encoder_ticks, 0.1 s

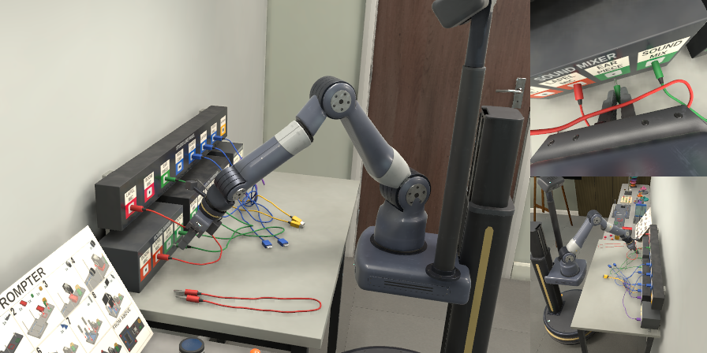R joints -33 47 76 -36 31 59, 616 282 54, 57 1 -82, 1 -100 0, 10. Torso joints 422. Base. Camera 92 1609 758, 21 -92 -34, -97 -24 3
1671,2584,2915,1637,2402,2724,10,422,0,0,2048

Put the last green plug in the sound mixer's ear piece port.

1672,2586,2910,1640,2404,2721,0,422,0,0,2048
